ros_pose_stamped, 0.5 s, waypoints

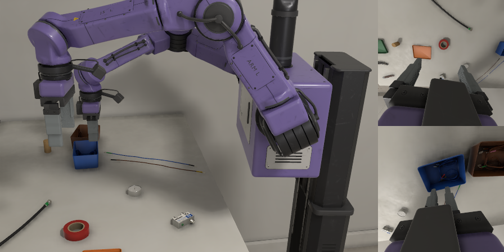R 585 -185 97, 1 0 -100, 11 -99 0, 22. L 566 219 282, 0 0 -100, 0 -100 0, 94. Base. Camera 309 1093 652, -2 -93 -38, -100 2 2
right_pose: {position: {x: 0.5850, y: -0.1847, z: 0.0965}, orientation: {x: 0.998, y: 0.057, z: 0.003, w: 0.001}}
right_gripper: {position: 0.0218}
left_pose: {position: {x: 0.5662, y: 0.2187, z: 0.2819}, orientation: {x: 1.000, y: 0.000, z: -0.001, w: 0.000}}
left_gripper: {position: 0.0940}
base: {forward: 0.0000, left: 0.0000, turn_left: 0.000}

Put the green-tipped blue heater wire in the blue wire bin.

right_pose: {position: {x: 0.4375, y: -0.2066, z: 0.0844}, orientation: {x: 0.998, y: -0.058, z: -0.003, w: 0.001}}
left_pose: {position: {x: 0.5661, y: 0.2183, z: 0.2823}, orientation: {x: 1.000, y: 0.000, z: 0.000, w: 0.000}}
